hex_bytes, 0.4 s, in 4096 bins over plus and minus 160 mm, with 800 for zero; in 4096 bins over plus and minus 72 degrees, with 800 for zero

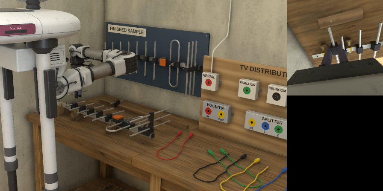R -332 542 1940, 1 100 0, 76 -1 -65, 21. Base. Camera 665, 1 27 96, 100 -3 0

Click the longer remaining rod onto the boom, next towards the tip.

5F26988D6800800800FFD800800800
